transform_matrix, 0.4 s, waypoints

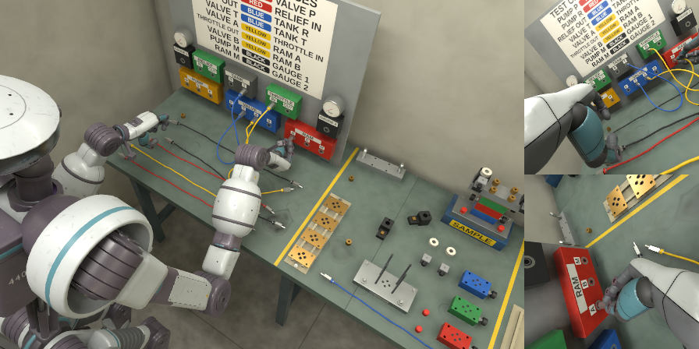R 823 -182 902, 93 31 -21, -1 -54 -84, 0, tips 23 52 152, 35 64 155, 8 63 152. L 567 198 946, 43 0 -90, -90 0 -43, 18, tips 24 -31 134, 25 -85 135, 9 -54 93. Base. Camera -67 -651 2067, 50 32 -80, 56 -83 2
right matrix: 0.379 -0.009 0.925 0.823 -0.780 -0.541 0.314 -0.182 0.498 -0.841 -0.212 0.902; gripper: 0.000; thumb: 0.023 0.052 0.152; index: 0.035 0.064 0.155; middle: 0.008 0.063 0.152
left matrix: 0.000 -0.903 0.430 0.567 -1.000 0.000 0.000 0.198 0.001 -0.430 -0.903 0.946; gripper: 0.018; thumb: 0.024 -0.031 0.134; index: 0.025 -0.085 0.135; middle: 0.009 -0.054 0.093
base: 0.000 0.000 0.000

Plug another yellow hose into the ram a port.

right matrix: 0.385 -0.005 0.923 0.833 -0.787 -0.525 0.325 -0.181 0.483 -0.851 -0.206 0.900; thumb: 0.022 0.054 0.151; index: 0.033 0.061 0.153; middle: 0.009 0.063 0.153
left matrix: -0.003 -0.903 0.430 0.569 -1.000 0.001 -0.003 0.198 0.003 -0.430 -0.903 0.945; gripper: 0.019; thumb: 0.024 -0.030 0.134; index: 0.025 -0.084 0.135; middle: 0.009 -0.054 0.092
